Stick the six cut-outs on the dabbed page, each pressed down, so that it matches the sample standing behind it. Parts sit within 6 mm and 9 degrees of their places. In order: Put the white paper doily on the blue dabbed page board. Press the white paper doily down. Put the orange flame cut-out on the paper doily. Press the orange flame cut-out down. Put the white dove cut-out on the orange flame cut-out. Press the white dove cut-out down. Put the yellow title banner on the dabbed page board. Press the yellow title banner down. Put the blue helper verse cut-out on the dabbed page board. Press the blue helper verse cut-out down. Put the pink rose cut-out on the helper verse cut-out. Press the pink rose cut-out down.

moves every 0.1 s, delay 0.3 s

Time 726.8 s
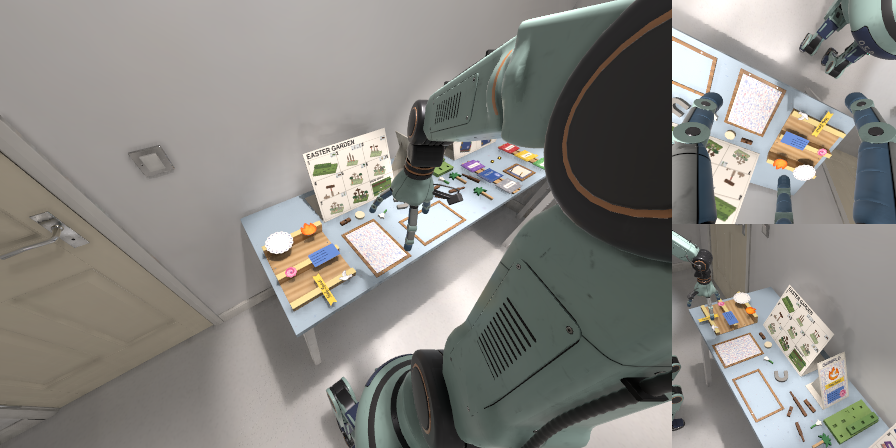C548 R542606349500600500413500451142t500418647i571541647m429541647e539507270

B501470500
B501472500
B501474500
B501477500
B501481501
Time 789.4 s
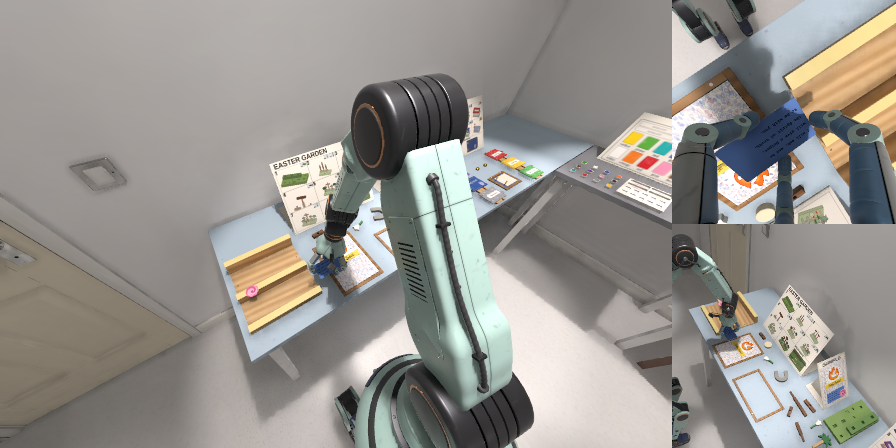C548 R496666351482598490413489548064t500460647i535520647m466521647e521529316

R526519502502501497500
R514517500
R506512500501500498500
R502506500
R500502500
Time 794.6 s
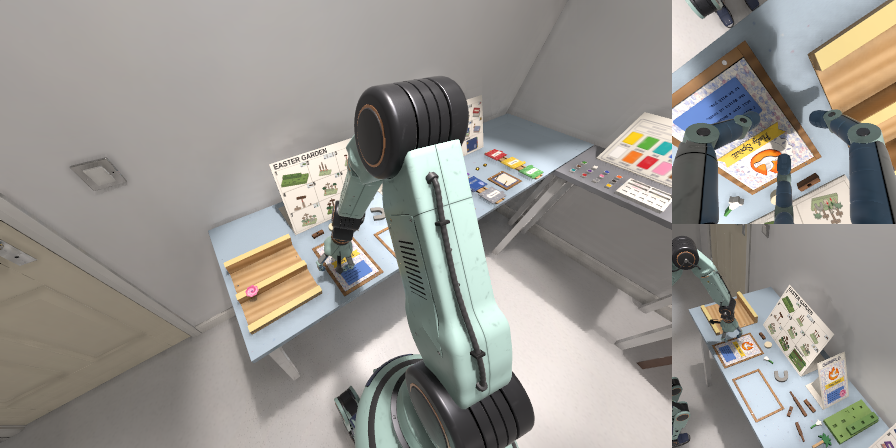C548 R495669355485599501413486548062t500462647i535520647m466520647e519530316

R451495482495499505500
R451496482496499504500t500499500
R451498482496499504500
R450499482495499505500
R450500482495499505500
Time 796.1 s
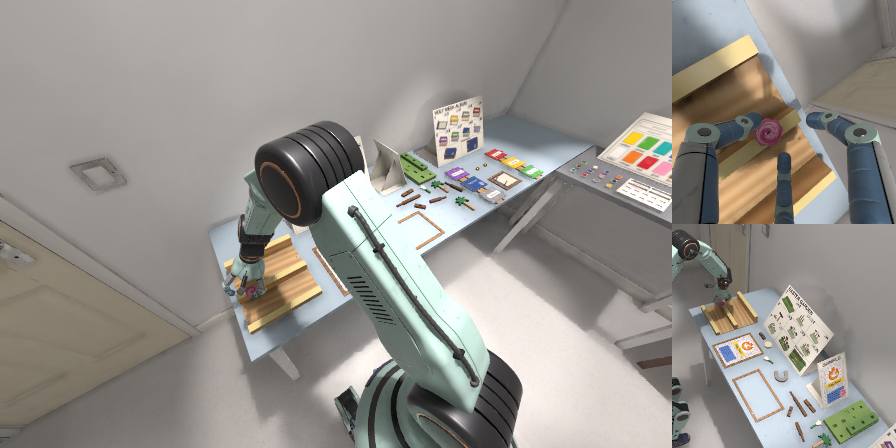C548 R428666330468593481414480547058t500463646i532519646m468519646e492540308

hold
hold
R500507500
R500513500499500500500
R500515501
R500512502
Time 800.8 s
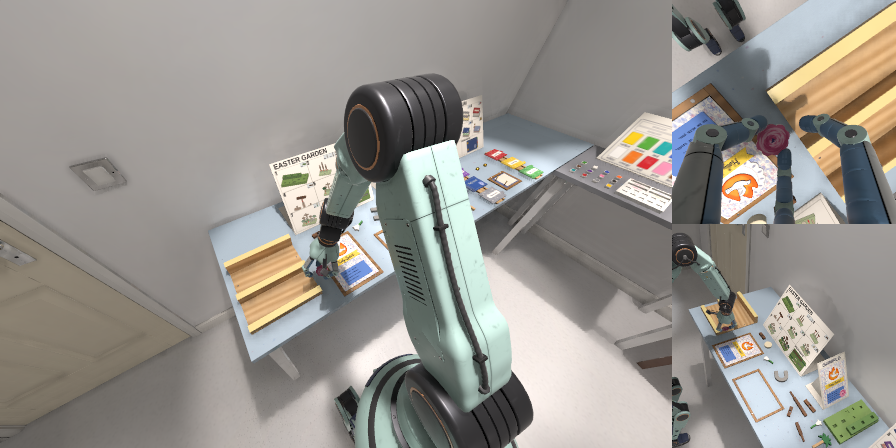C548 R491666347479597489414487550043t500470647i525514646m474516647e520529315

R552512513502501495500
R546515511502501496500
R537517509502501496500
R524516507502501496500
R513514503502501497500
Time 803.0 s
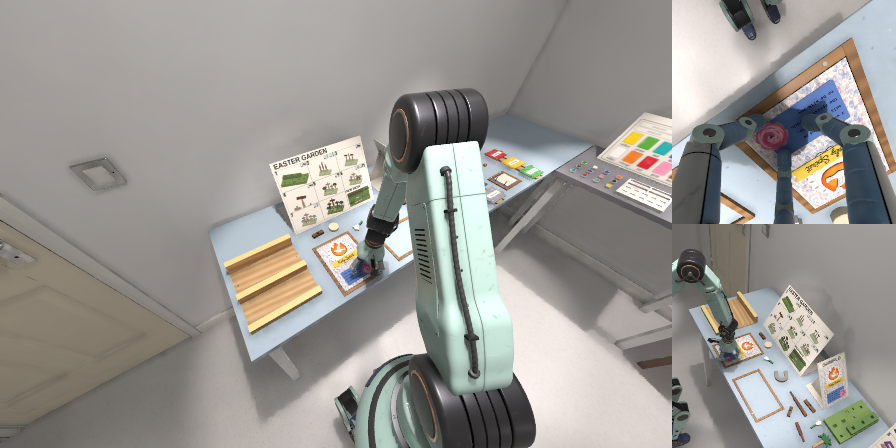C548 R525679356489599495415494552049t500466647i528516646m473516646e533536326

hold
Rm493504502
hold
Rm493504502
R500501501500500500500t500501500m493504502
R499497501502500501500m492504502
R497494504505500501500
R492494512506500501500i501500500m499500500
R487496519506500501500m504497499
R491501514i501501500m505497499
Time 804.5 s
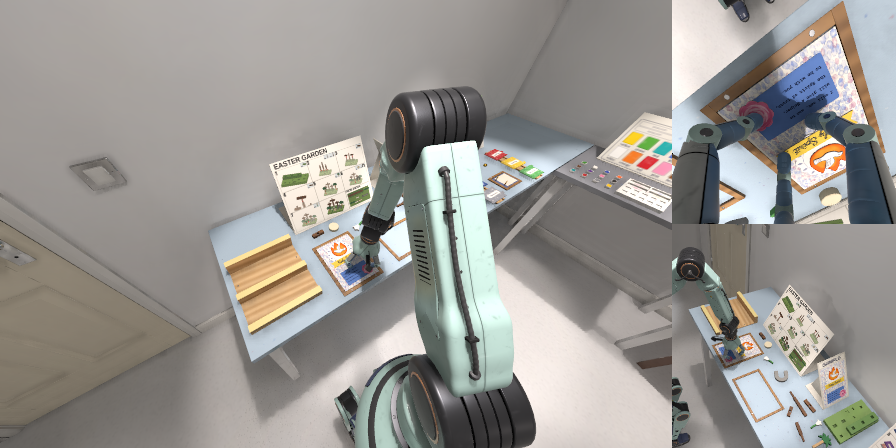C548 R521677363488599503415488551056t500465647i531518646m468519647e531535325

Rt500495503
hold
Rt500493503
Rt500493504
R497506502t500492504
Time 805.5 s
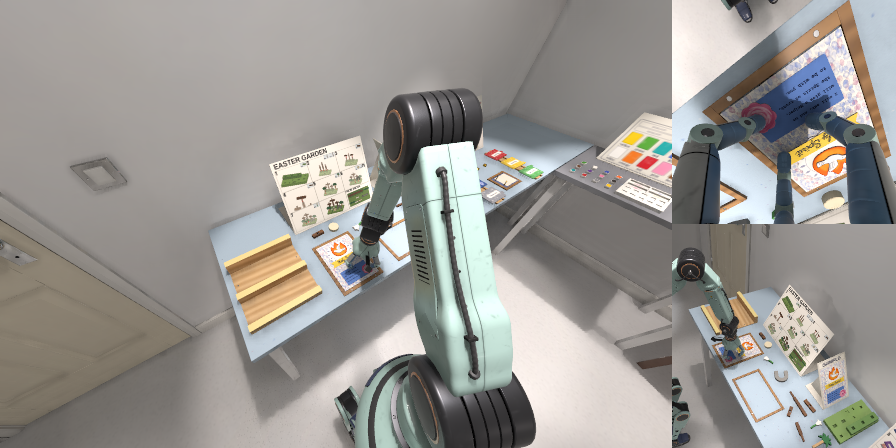C548 R521678363489599503415489551055t500465647i531518646m469518647e531535325

R505454479t500506499m497502500
R507456471
R509462465
R510470464t500502500
R509477466
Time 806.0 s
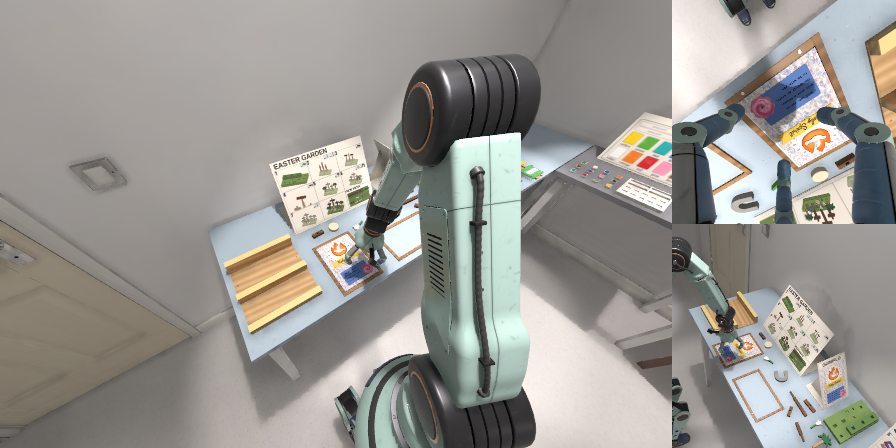C548 R522660358488599504415487551088t500445647i543525647m457525647e533523311

R506487475
R504493484
R502498492
hold
hold
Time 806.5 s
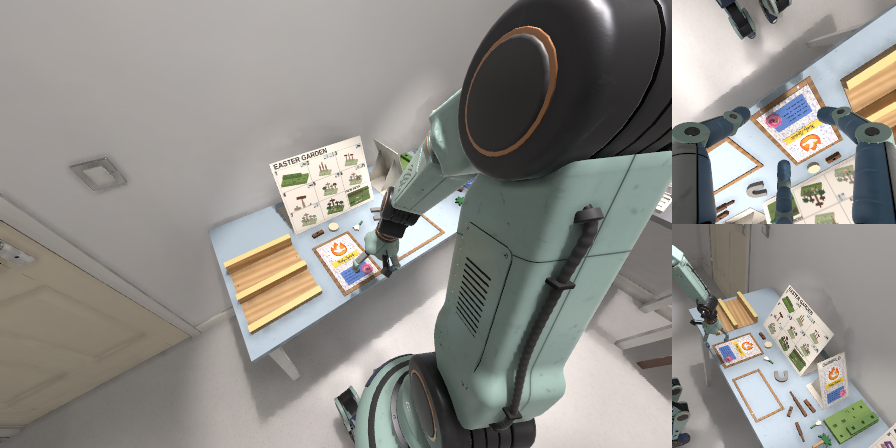C548 R527645341487599505415487551085t500449647i544525647m456525647e537511289

R500500500
hold
hold
hold
hold
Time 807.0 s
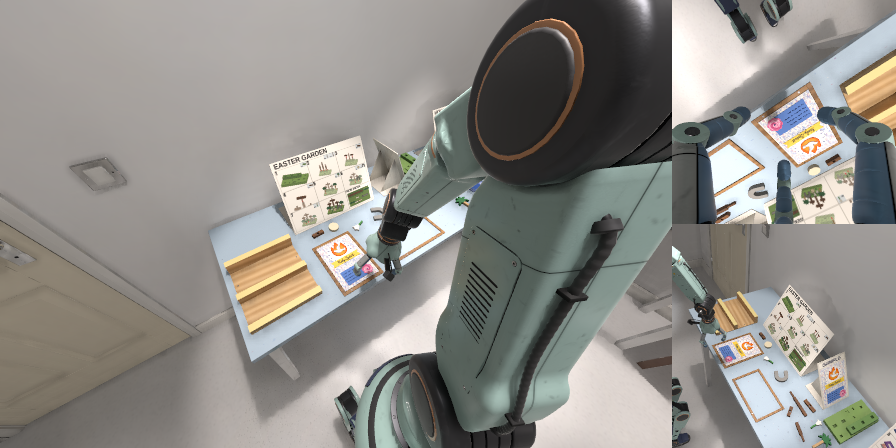C548 R527645338488599504415487551085t500449647i544525647m456525647e537510287

hold
hold
hold
hold
hold
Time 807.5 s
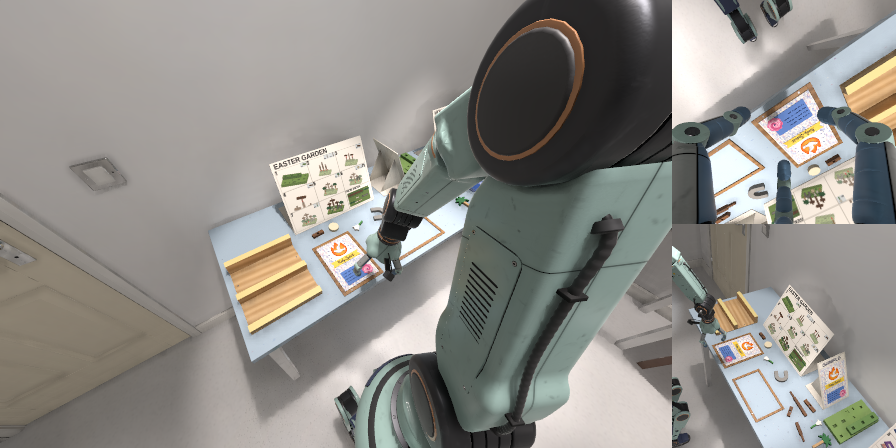C548 R527645338488599504415487551085t500449647i544525647m456525647e537510287

done
